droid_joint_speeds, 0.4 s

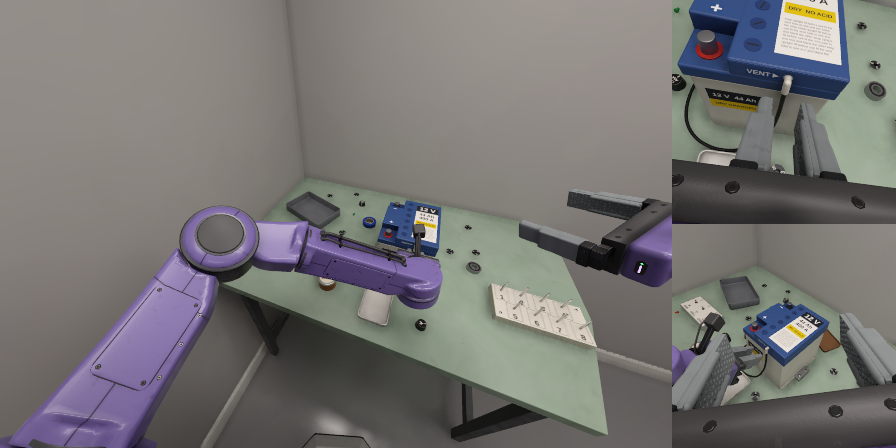R joints 145 112 80 140 78 71 -23, 416 -314 447, 87 39 -31, 47 -85 26, 94. L joints 107 -8 67 87 27 72 80, 545 -188 191, 79 -26 -55, -31 -95 0, 22. Torso joints 791. Base. Camera 133 5 664, 75 4 -66, 6 -100 0

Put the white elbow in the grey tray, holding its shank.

[0.00, 0.01, 0.01, 0.01, 0.00, 0.01, 0.00, 0.00, -0.17, -0.11, -0.04, -0.34, 0.04, -0.15, -0.09, 0.77, 0.000, 0.000, 0.000, 0.000]
